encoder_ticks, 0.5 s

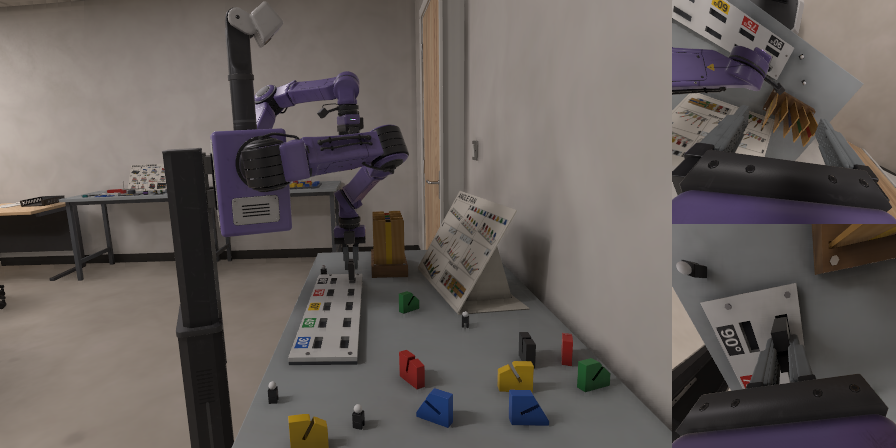R joints 97 -2 62 98 73 73 7, 349 89 69, 0 0 -100, 94 -34 0, 18. L joints 153 47 56 117 98 109 -158, 386 176 407, 0 0 -100, 0 100 0, 94. Torso joints 820. Base. Camera -55 -1250 472, 26 95 -19, 96 -27 -5
3149,2020,2759,3159,2881,2873,2133,18,3793,2584,2684,3374,3158,3283,245,94,820,0,0,2048

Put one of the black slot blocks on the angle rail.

3127,2014,2749,3137,2880,2863,2125,0,3793,2585,2684,3374,3157,3283,245,94,820,0,0,2048
